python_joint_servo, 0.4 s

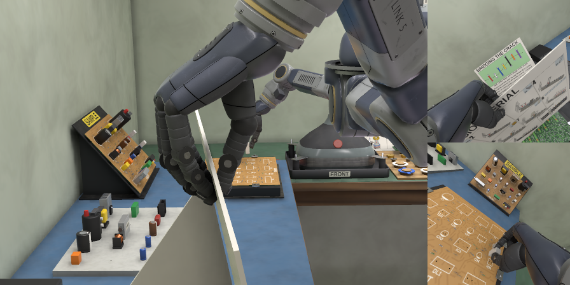R joints 76 71 -61 45 89 -71 -56, 493 -607 90, 5 2 -100, 97 25 5, 0, tips 16 36 124, 17 57 125, 7 45 63, -10 43 56, -22 42 51. L joints 104 100 -39 35 84 -110 -45, 171 714 377, -3 -10 -99, -97 -24 5, 0, tips 15 -39 123, 21 -52 125, 3 -50 124, -13 -48 121, -28 -50 109. Torso joints 542. Base. Camera 7 1209 531, 30 -93 -22, -95 -30 -3
right.servo_j([1.330, 1.231, -1.069, 0.787, 1.552, -1.240, -0.982])
right.gripper.move(0.000)
right.move_thumb(0.016, 0.036, 0.124)
right.move_index(0.017, 0.057, 0.125)
right.move_middle(0.007, 0.045, 0.063)
right.move_ring(-0.010, 0.043, 0.056)
right.move_little(-0.022, 0.042, 0.051)
left.servo_j([1.816, 1.752, -0.680, 0.616, 1.471, -1.914, -0.791])
left.gripper.move(0.000)
left.move_thumb(0.015, -0.039, 0.123)
left.move_index(0.021, -0.052, 0.125)
left.move_middle(0.003, -0.050, 0.124)
left.move_ring(-0.013, -0.048, 0.121)
left.move_little(-0.028, -0.050, 0.109)
torso.move(0.542)
base.move(0.000, 0.000, 0.000)

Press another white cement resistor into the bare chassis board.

right.servo_j([1.300, 1.230, -1.046, 0.675, 1.558, -1.233, -1.075])
right.move_thumb(0.018, 0.051, 0.119)
right.move_index(0.019, 0.043, 0.120)
right.move_ring(-0.010, 0.044, 0.055)
left.servo_j([1.817, 1.754, -0.679, 0.615, 1.472, -1.915, -0.791])
left.move_thumb(0.017, -0.073, 0.105)
left.move_index(0.019, -0.028, 0.111)
left.move_middle(0.004, -0.043, 0.121)
left.move_ring(-0.011, -0.043, 0.119)
